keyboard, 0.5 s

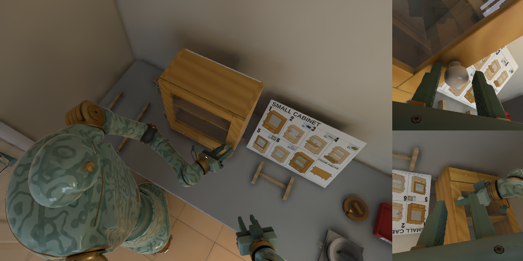R 162 852 61, -12 75 65, -99 -2 -15, 30. L 128 981 362, 78 15 61, 55 -62 -56, 41. Base. Camera 1181, -1 91 42, 100 1 0

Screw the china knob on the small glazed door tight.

L> f1 k44 q8 l35
